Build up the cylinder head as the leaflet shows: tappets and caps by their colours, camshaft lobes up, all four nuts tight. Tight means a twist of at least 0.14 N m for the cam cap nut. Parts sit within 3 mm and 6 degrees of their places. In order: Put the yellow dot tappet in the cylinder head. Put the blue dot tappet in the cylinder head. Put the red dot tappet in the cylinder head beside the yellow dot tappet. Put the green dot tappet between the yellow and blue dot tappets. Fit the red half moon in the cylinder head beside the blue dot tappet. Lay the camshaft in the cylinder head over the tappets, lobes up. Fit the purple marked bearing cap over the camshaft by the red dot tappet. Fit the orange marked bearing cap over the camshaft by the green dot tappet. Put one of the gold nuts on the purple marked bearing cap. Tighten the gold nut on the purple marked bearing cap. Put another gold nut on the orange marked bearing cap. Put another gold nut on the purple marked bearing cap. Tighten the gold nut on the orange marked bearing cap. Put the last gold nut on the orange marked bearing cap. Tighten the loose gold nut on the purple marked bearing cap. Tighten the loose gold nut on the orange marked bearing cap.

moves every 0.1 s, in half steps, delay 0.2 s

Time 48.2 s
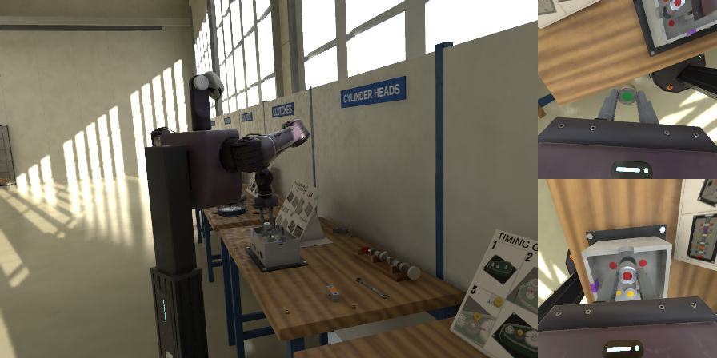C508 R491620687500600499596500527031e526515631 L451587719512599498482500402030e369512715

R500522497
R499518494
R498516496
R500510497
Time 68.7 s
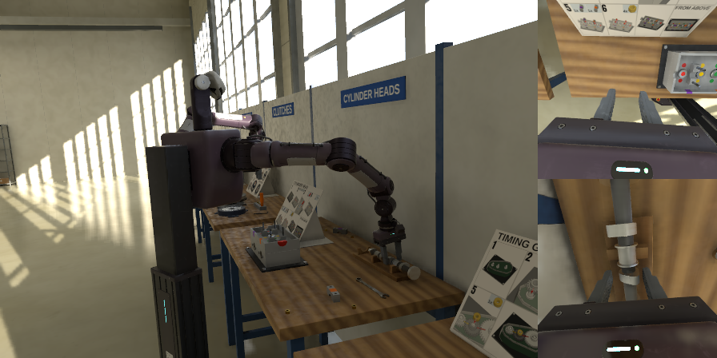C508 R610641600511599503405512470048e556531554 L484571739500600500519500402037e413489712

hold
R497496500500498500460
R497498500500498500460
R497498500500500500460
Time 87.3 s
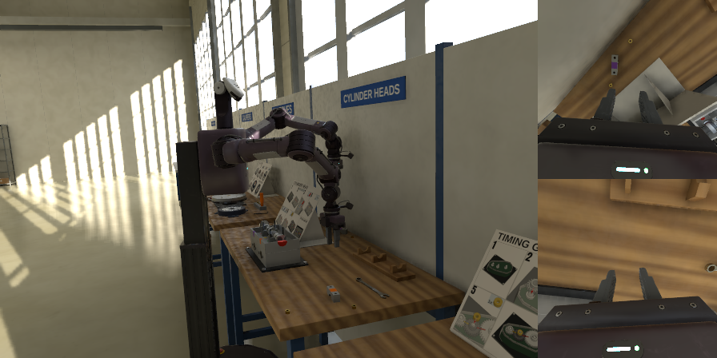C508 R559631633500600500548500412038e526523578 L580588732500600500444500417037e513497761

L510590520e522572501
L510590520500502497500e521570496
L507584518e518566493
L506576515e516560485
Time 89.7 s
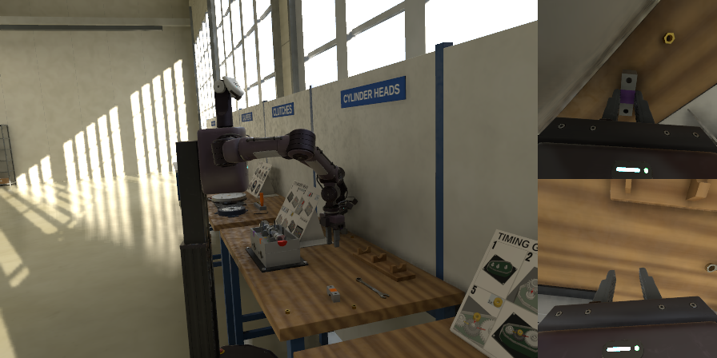C508 R559631633500600500548500412038e526522579 L585645742500600500444500417021e522535756

hold
L496478502500502500500
L494460505500504500500
L486456515500512500500
L480460527500522500500
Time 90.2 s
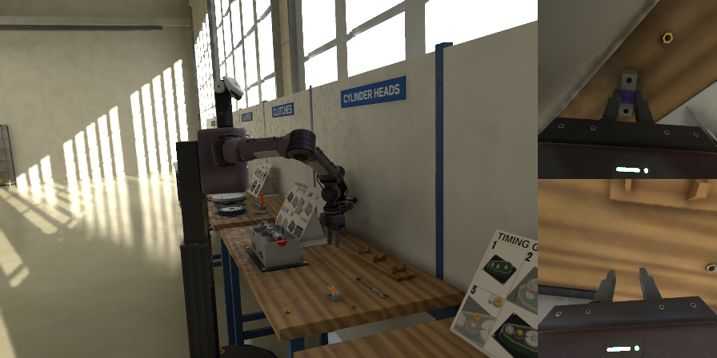C508 R559631633500600500548500412038e526522579 L585643742500600500443500418021e522534757

L479466532500526500500
L480474530500526500500
L480478530500526500500
L479476532500524500500
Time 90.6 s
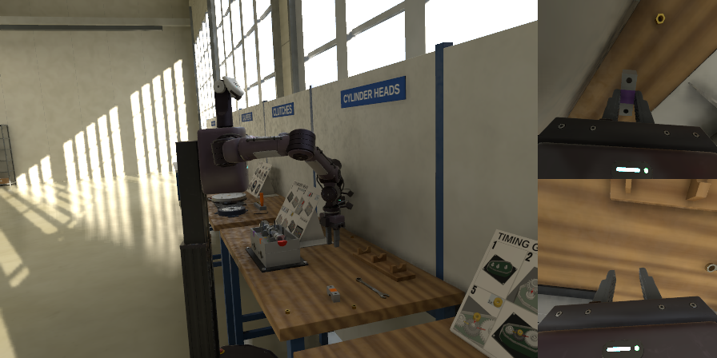C508 R559631633500600500548500412038e526522579 L581634749501600500428500430021e518527765

L480478527502518501500
L482484521502510501500
L489490512500504500500
hold
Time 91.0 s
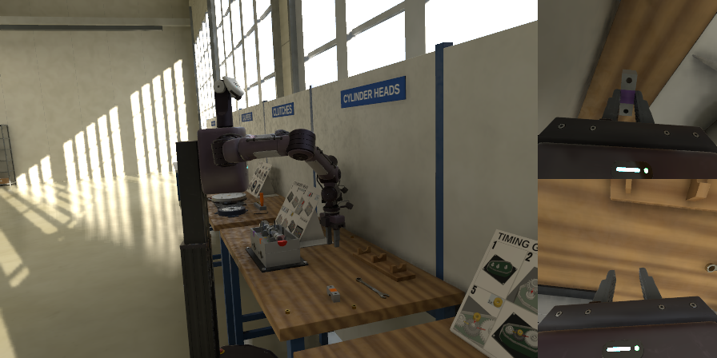C508 R559631633500600500548500412038e526522579 L577631755500600500419500441021e514523770

hold
hold
hold
hold
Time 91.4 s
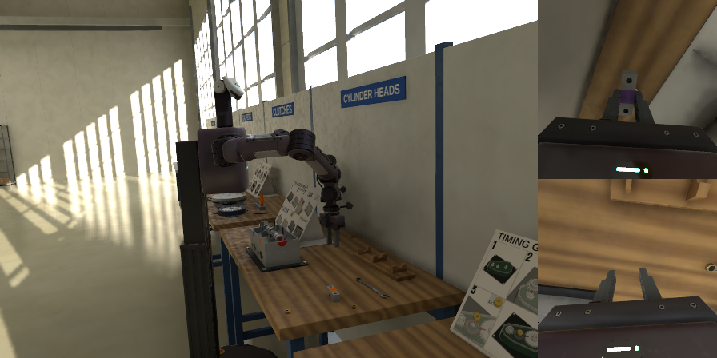C508 R559631633500600500548500412038e526522579 L577630755500600500419500441021e513523771

B498503500
B491513498
B482527496
B475537495
B472542496
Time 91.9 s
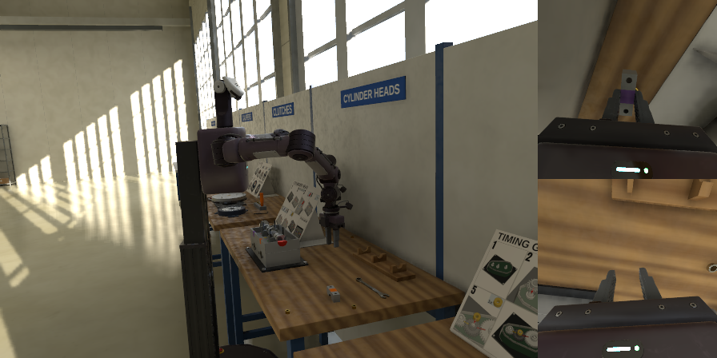C508 R558631634500600500548500412038e524522581 L576630756500600500419500441021e512523773

L494498508 B472540496
B477533496
B486521497
hold
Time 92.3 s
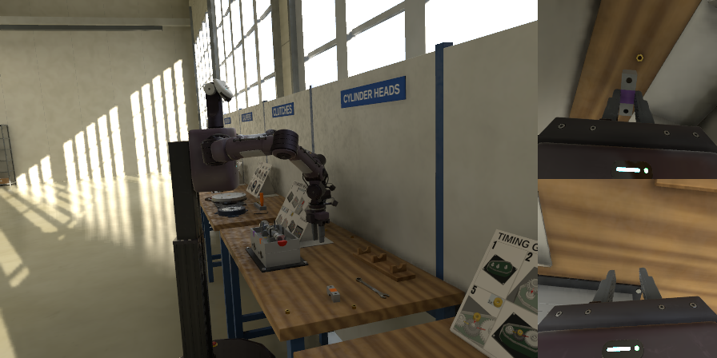C508 R543630653500600499547499412038e509522600 L563630776501600499418500442021e499523792

hold
hold
hold
hold
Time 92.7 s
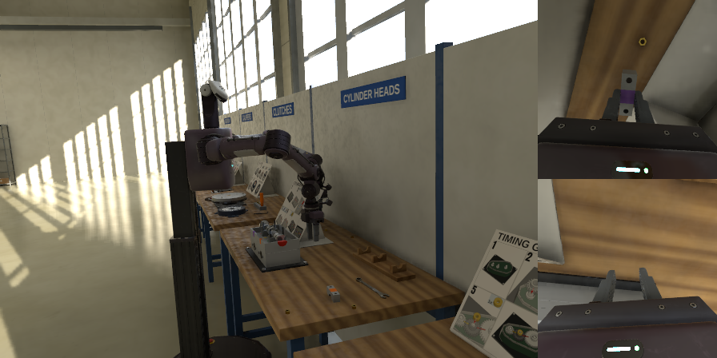C508 R542631654500600500546500411038e507522601 L563630776500600500418500443021e499523793

hold
hold
hold
hold
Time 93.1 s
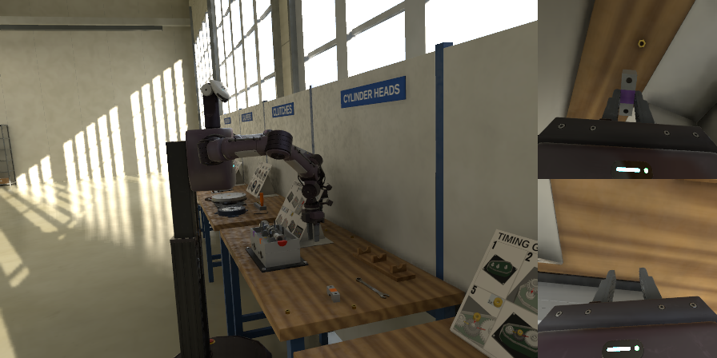C508 R541631655500600500546500411038e507522601 L562630777500600500418500443021e498523794

hold
R497498480500506500500 L505478496500504500500
R497496460500510500500 L513456492500508500500e508500489
R497498438500516500500 L516434482500510500500e507490490
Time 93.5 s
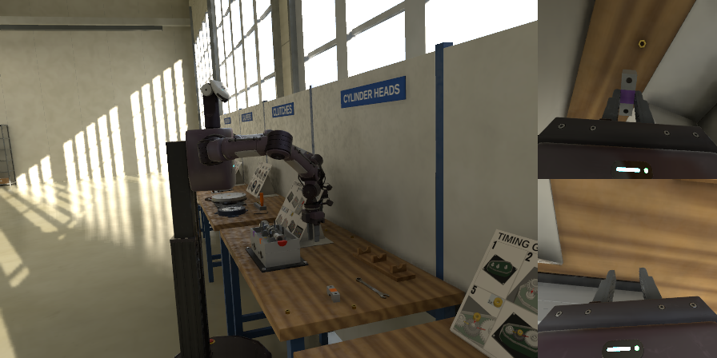C508 R541631654500600500546500411038e507522600 L562630777500600500418500443021e499522794

R497500420500524500500 L512420471500514500500e508472486
R496498402501538498500 L510406457500518500500e511458478
R497496388501550498500 L501402448500522500500e509446474
R497498380500562500500 L492400444500526500500e502440477
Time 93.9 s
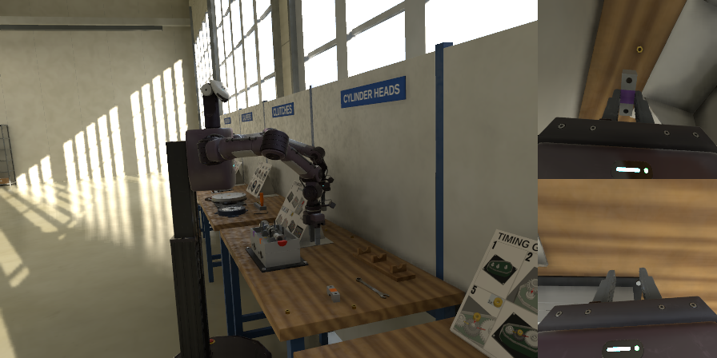C508 R542631643500600500535500406038e502522593 L566617774501600500413500450021e499519793

R497498380500574500500 L486398442502530501500
R497498380500586500500 L477400438500536500500
R497498378500592500500 L466404435500542500500e491436476
R498498379500594500500 L458414439500542500500e486428472
